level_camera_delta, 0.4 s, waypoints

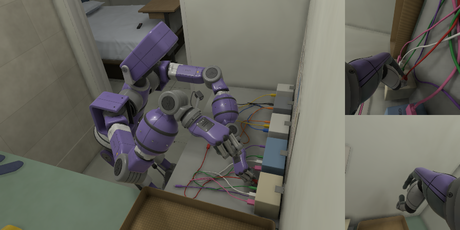R 83 567 504, 40 89 -23, 54 -43 -72, 10, tips 17 29 107, 18 65 108, 7 43 74, -10 41 66. L 201 959 703, 61 74 -29, 35 8 93, 1, tips 13 -35 124, 17 -58 126, 6 -45 63, -10 -43 56. Base. Camera 1015, -9 62 78, 99 15 0

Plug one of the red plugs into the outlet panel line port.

R501500500500500500501t500499500i500501500m500500500r500500499 L513501499500500499499t506463481i507537479m500500500r500500500 B500500500
